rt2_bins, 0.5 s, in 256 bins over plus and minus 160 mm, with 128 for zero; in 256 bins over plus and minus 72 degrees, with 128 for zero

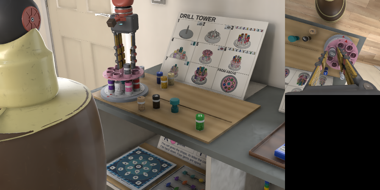R 526 184 147, 0 0 -100, -31 95 0, 36. Base. Camera -297 -745 550, 64 66 -40, 71 -71 -5

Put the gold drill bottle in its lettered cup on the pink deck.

0 149 122 152 128 128 118 186 128 128 128
